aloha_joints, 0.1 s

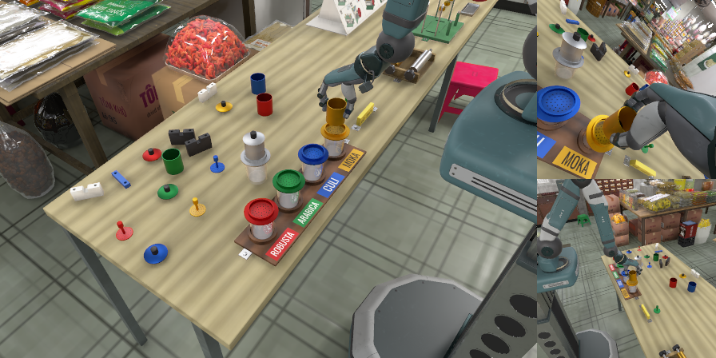R joints -1 31 143 -32 0, 458 22 150, 2 0 -100, 100 2 2, 42, tips 15 17 124, 24 74 126, 6 75 125. Torso joints 771. Base. Camera -3 754 775, 49 -50 -71, -75 -66 -5
[-0.017, 0.546, 2.492, -0.560, -0.003, 0.44, 0.015, 0.017, 0.124, 0.024, 0.074, 0.126, 0.006, 0.075, 0.125, 0.771, 0.000, 0.000, 0.000]

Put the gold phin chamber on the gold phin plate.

[-0.028, 0.564, 2.502, -0.586, 0.001, 0.29, 0.016, 0.027, 0.123, 0.023, 0.069, 0.125, 0.006, 0.072, 0.124, 0.771, 0.000, 0.000, 0.000]
